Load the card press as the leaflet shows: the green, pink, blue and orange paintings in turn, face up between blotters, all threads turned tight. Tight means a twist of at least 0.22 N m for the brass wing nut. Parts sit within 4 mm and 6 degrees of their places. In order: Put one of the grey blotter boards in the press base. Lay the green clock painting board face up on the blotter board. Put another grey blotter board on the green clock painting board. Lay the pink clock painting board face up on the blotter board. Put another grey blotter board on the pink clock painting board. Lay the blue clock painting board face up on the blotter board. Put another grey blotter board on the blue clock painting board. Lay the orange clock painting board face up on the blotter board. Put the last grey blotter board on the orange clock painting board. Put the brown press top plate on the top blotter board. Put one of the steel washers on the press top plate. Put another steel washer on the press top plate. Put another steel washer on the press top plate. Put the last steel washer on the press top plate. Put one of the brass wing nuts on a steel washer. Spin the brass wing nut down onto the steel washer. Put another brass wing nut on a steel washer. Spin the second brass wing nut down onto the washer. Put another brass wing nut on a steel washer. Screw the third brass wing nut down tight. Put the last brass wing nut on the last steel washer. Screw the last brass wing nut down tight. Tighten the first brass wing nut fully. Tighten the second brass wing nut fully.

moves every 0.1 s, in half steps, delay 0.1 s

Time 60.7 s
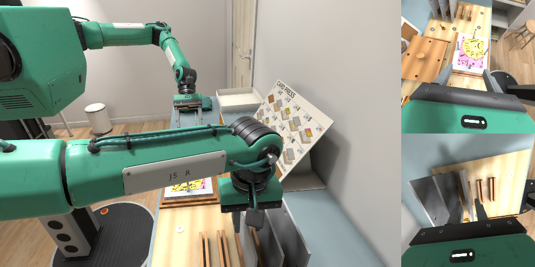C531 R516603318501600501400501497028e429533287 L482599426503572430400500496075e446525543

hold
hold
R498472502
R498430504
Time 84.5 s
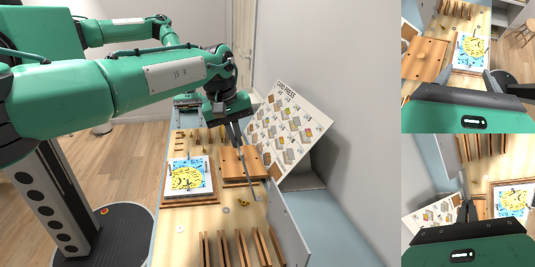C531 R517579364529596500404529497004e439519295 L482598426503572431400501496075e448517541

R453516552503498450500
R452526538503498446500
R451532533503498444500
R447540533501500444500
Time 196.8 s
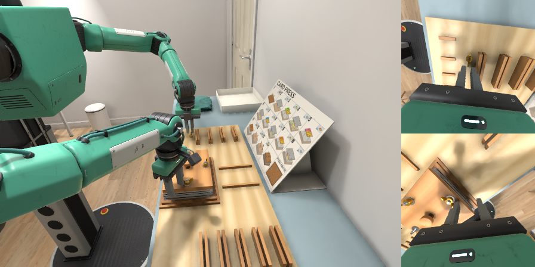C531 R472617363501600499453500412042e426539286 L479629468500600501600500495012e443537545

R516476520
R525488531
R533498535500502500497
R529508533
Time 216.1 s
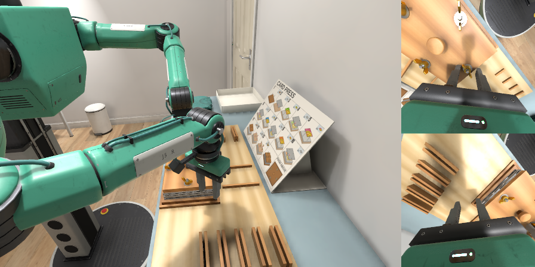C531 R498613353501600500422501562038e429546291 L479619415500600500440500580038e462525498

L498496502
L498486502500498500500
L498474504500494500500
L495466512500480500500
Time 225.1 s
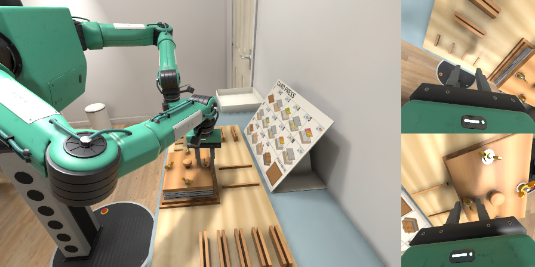C531 R496619393500600500400500509037e447553315 L465613453501600500537500407038e449526539

hold
R498498502500500498497
hold
R498498500500500500497
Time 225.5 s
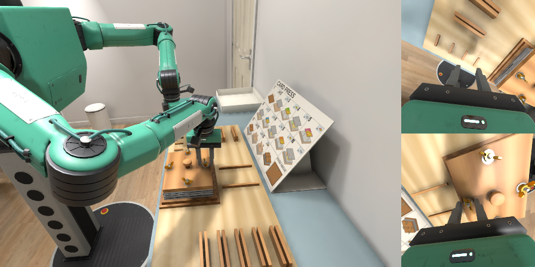C531 R496619393500600500400500509031e447553315 L465613453501600500537500407038e449526539

R498498500
R498498500500500500497
hold
R498498500500500500497
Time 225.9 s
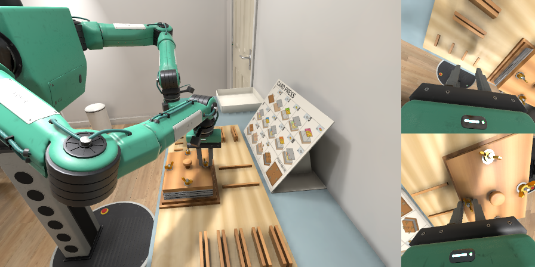C531 R496619393500600500400500509025e447553315 L465613453501600500537500407038e449526539

hold
R498498502500500500497
hold
R498498500500500500497
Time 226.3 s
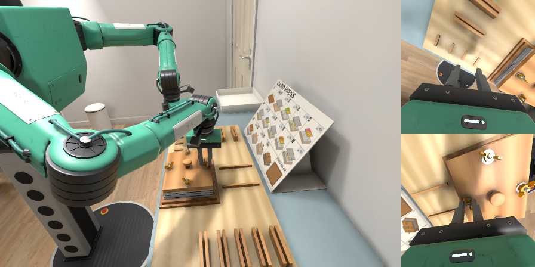C531 R496619393500600500400500509019e447553315 L465613453501600500537500407038e449526539

hold
R498498500500500500497
hold
R498498500500510500500
R498498500500526500500
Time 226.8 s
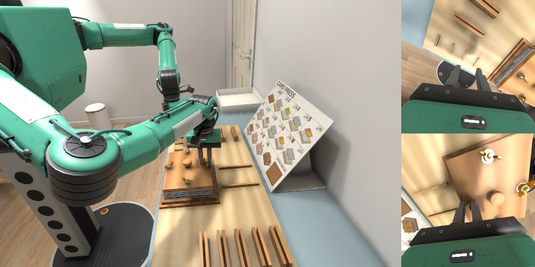C531 R496619393500600500400500510016e447553315 L465613453501600500537500407038e449526539

R498498500500548500500
R498498500498568500500
R498498500498582500500
R498498500500586500500
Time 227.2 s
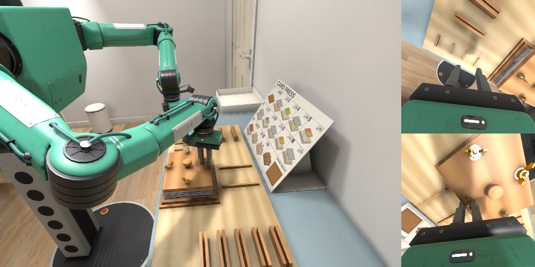C531 R496619393500600500409500540016e446555316 L465613453501600500537500407038e449526539

R498498500500586500500e496512504
R498498500500586500500
R498498500500586500500
R498498500500586500500
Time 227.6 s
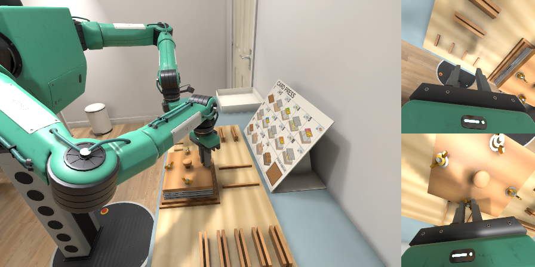C531 R496619393500600500450500586016e445558316 L465613453501600500537500407038e449526539

R498498500500586500500
R498498500500586500500
R498498500500586500500e495516510
R498498500500586500500
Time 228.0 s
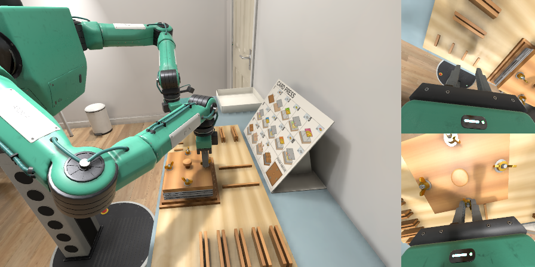C531 R496619393500600500510500599016e442563317 L465613454501600500537500407038e449526539

R498498500500586500500
R498498500500586500500
R498498500500480500497
R498498502500450500497
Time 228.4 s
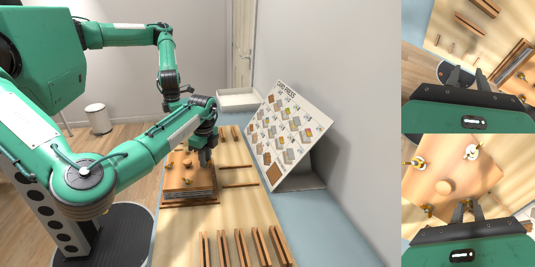C531 R496619393500600500564500577026e441567319 L465613453501600500537500407038e449526539

R498498502500480500497
hold
R498498502502502500497
hold
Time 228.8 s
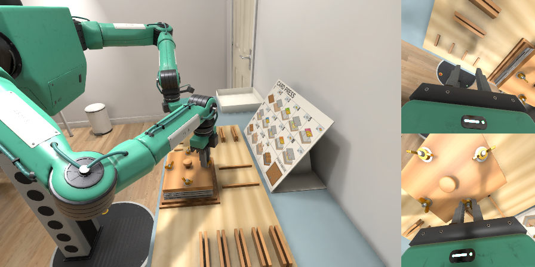C531 R496619393500600500545500589019e441565318 L465613453501600500537500407038e449526539

R498498502500504500497
R498498502500512500500
R498498502500518500500
R498498502500520500500
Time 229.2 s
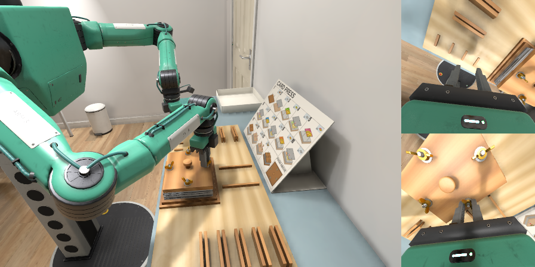C531 R496619393500600500547500588018e441566318 L465613453501600500537500407038e449526539

R498498502500520500500
R498498502500516500507
hold
R498498502502508500507
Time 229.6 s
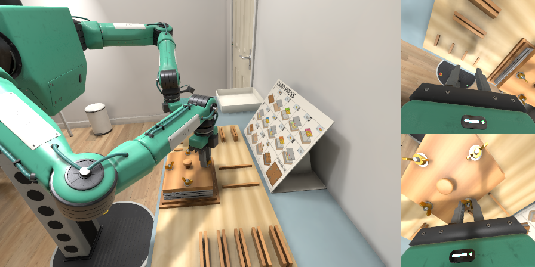C531 R496619393500600500555500584021e441566319 L465613453501600500537500407038e449526539

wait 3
R496498502500506500500
hold
hold
R498498500500500500500
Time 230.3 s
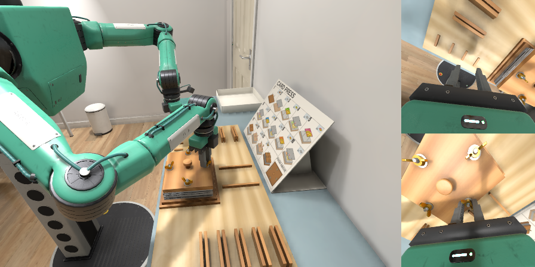C531 R496619393500600500556500583022e441566318 L465613453501600500537500407038e449526539

hold
hold
hold
R498498500500502500517
hold
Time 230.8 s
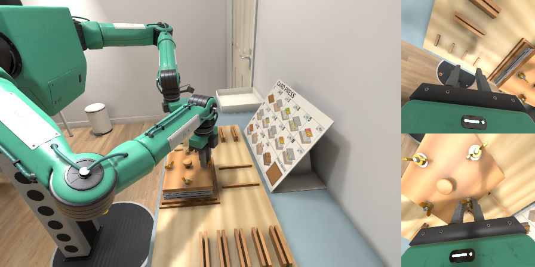C531 R496619393500600500554500584021e441566318 L465613453501600500537500407038e449526539

hold
hold
R498498502500502500500
R498496502500504500500
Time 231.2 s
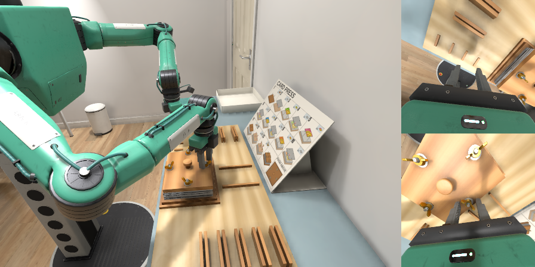C531 R496619393500600500555500583038e441566318 L465613453501600500537500407038e449526539

R498494500500504500500 L498498498500500500508
R496482496 L497496488
R497470486500496498500 L497494472500498500500
R499464464500488498500 L497492445500496500500
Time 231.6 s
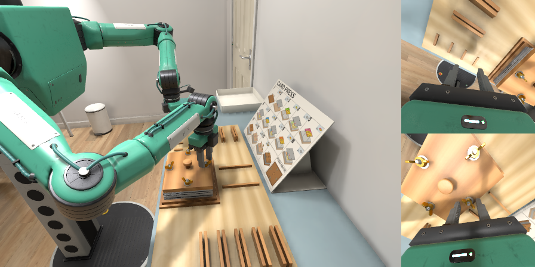C531 R496616392500600500556500583038e441565317 L465613451500600500538500407046e450526536

R500466438500478500500 L496490419500494500500
R501474410500466500500 L496488395500492500500
R502484390500458500500 L495490381500492500500e539510391
R503492380500456500500 L494496377500492500500e533512385
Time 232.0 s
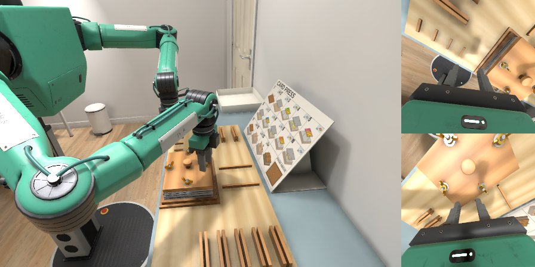C531 R496611374501600500536500593038e435559304 L465611430500600500543500409046e457528518

R504496378500456500500 L493500379500492498500e525514384
R501502380500454500500 L493506381498492500500
R501506382500454500500 L495510387498492500500
R502508392500458500500e460468454 L495508403498492500500
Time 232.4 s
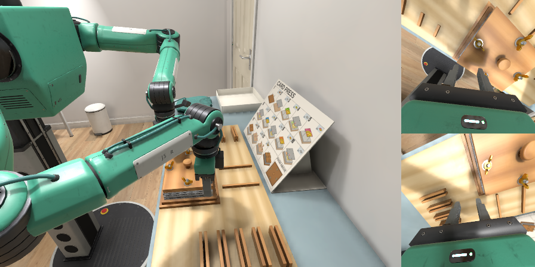C531 R497611352501600501507499600038e427554293 L464612408500600500547500412046e461531500

R501508408500464500500 L497506425500494498500
R500504436498476498500 L498502456
R500502462498486498500 L498500480
R499498486498492500500
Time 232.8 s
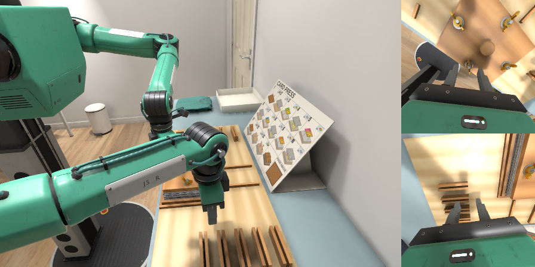C531 R497613334501600501485500599038e419548285 L464613393500600501550501414046e461534483

R498498498 L498498502498500500500
R498498502500500500500
hold
hold
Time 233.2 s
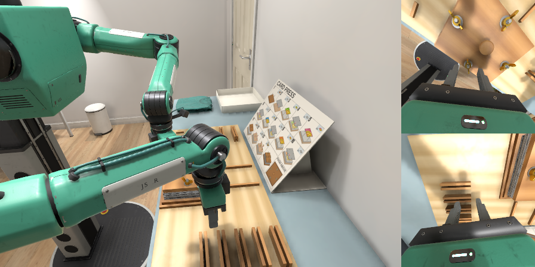C531 R498613333501600500483500599038e418548284 L464613393500600500550500414046e460534483

hold
R498498504
R497498506
hold
hold
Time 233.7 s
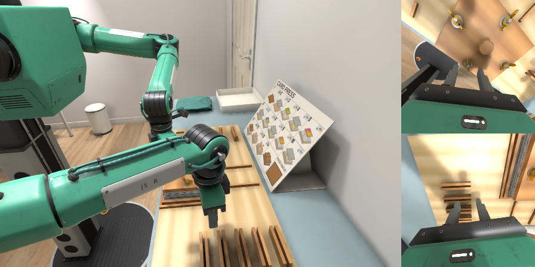C531 R498613333501600500483500599038e419548284 L464613393500600500550500413046e461534483

hold
L500506504500500500497
L500514504
L500520504500500500497
L498518502
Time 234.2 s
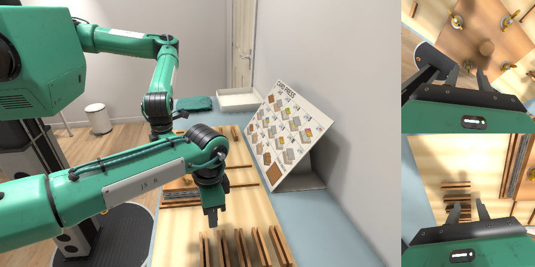C531 R497613333501600500483500599038e419548284 L464616393500600500550500413040e460536483

L498516502500500500497
L498514502500504500500
L498508502498522500497
L498502502498544498500
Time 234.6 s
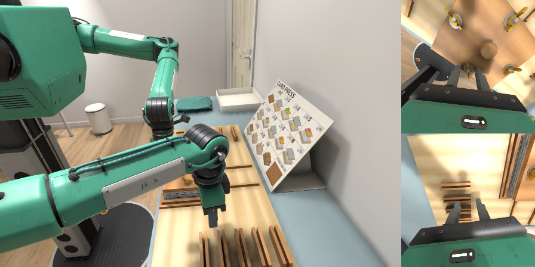C531 R497613333501600500483500599038e419548284 L464619394500600501549501413037e460538482

L498498502500572498497
L498498502500594500500
L498496500500604500497
L498498502500604500500
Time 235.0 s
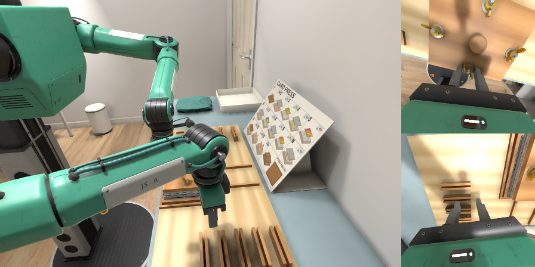C531 R497613333501600500483500599038e419548284 L464620394500600500494500400028e460535482

L498498502500606500497
L498498502500606500500
L498498502500606500497
L498498502498604500500e502482496
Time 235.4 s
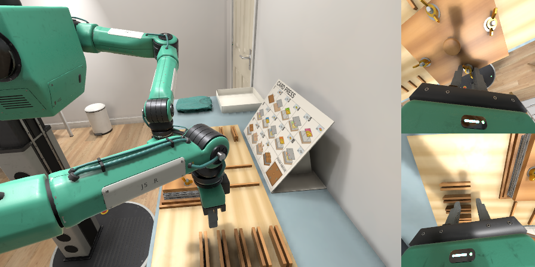C531 R497613333501600500483500599038e419548284 L464620393501600501426501433023e461533480

L498498502498606500497
L498496502500606500500
L498496502500606500497
L498498502500606500500
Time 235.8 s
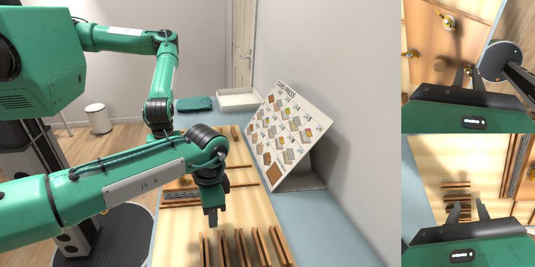C531 R497613333501600500483500599038e419548284 L464619393501600500400501503017e461530480

L498498502500606500497
L498498502500604500500
L498498502500604500500
L498498502500606500497
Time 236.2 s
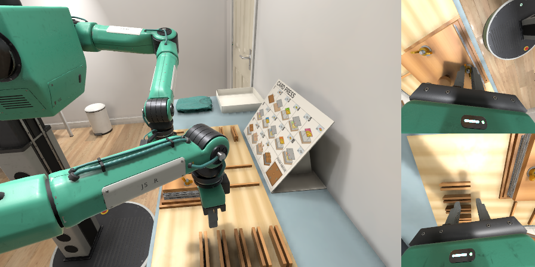C531 R497613333501600500483500599038e419548284 L464619393501600500424500565016e461529479

L498498502500606500500
L498498502500606500500
L498498502500606500500
L498498502500606500500
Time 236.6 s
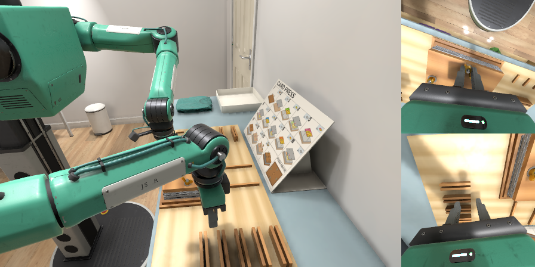C531 R497613333501600500483500599038e419548284 L464619393500600500490500600016e461527479

L498498502500606500500
L498498502500602500500
L498498502500584500500
L498498502500562500500
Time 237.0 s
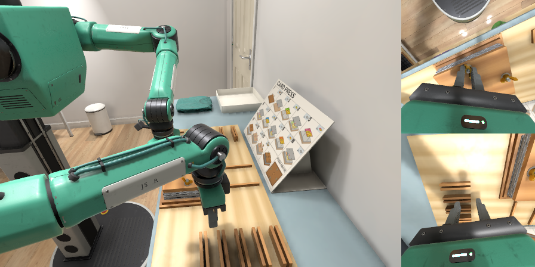C531 R497613333501600500483500599038e419548284 L464620393500600500568500574016e461526478

L498498502500534500500
L498498502500516500500
L498498502500508500497
L498498502500500500500
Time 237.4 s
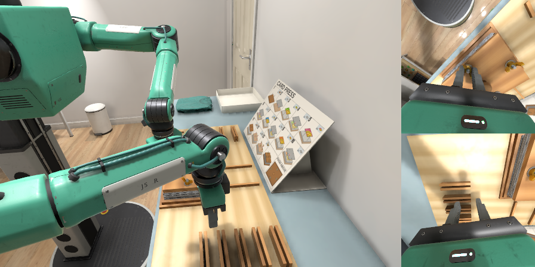C531 R497613333501600500483500599038e419548284 L464620393500600500580500560019e461526478

hold
hold
hold
hold
L498498502500502500519
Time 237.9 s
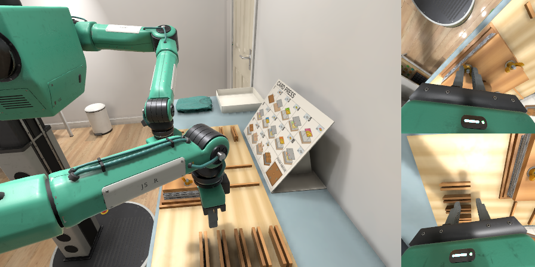C531 R497613333501600500483500599038e419548284 L464620393500600500579500561020e461526478

hold
hold
hold
hold
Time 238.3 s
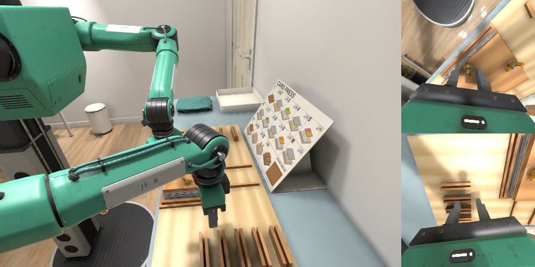C531 R497613333501600500483500599038e419548284 L464620393500600500580500560039e461526478

L498496502
L498492502500500500522
L497478506
L499462512
L501448530
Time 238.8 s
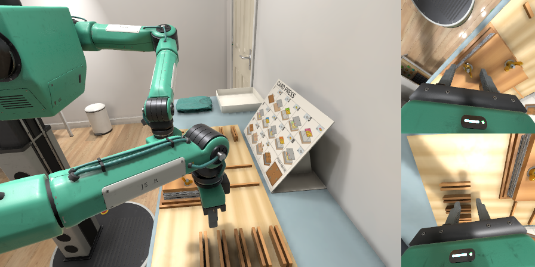C531 R498613333501600500483500599038e419548284 L464618393500600500580500560061e461525478

L499440550
L503444579
L502452601
L503458615500502500500
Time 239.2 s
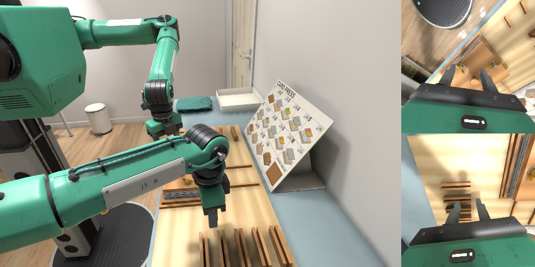C531 R497613333501600501483500599038e419548284 L464606403500600500580500560061e462517490

L505460619
L503464617500500500500e475466610
L503466611e470464606
L503470593
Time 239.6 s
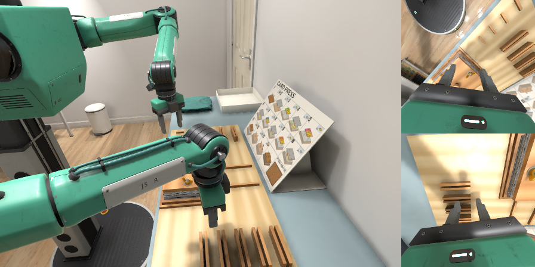C531 R497613333501600500483500599038e419548284 L466598427501600499580500560061e459509514

L501476572
L500488544
L500494522
L499496508
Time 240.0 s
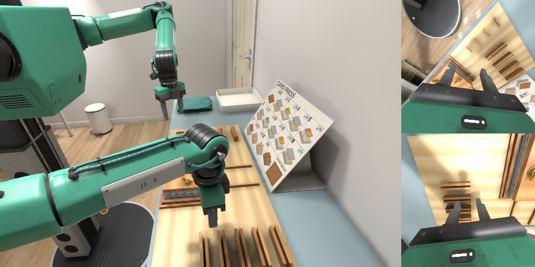C531 R497613333501600500483500599038e419548284 L466593443501600499580500560061e454505528

hold
hold
hold
hold
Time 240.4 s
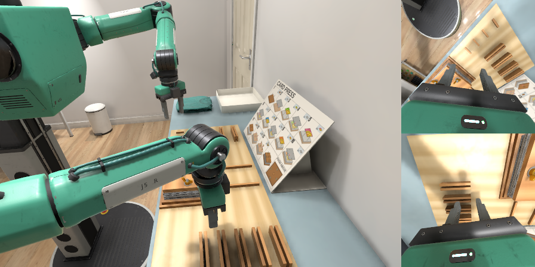C531 R497613333501600500483500599038e419548284 L466593443500600500580500560061e453504529

hold
hold
hold
hold
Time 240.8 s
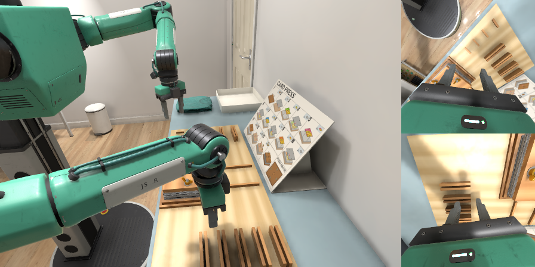C531 R497613333501600500483500599038e419548284 L466593443500600500580500560061e453504529

hold
hold
hold
hold
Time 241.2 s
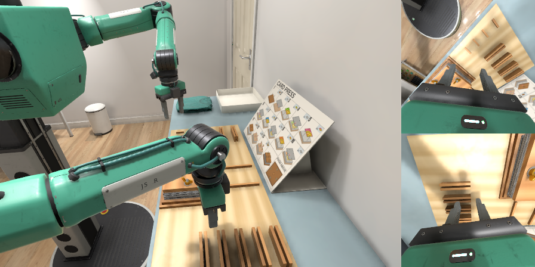C531 R497613333501600500483500599038e419548284 L466593443501600500580500560061e453504529

done
